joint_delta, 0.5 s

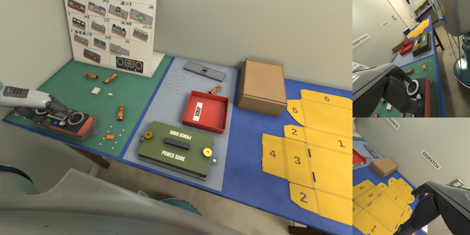R joints -8 75 76 126 94 -111 22, 314 -453 313, 0 0 -100, 100 0 0, 96, tips 15 -12 123, 21 106 124, 4 106 125. L joints 116 124 -109 119 115 -70 -63, 275 449 84, 2 -5 -100, -60 80 -5, 33, tips 15 -14 125, 15 -81 126, 6 -43 74. Torso joints 252. Base. Head 18 57. Camera 157 22 471, 52 17 -84, 31 -95 0

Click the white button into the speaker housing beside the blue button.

L499457496472517455424473t500482500i500519500m500500499 B500500500
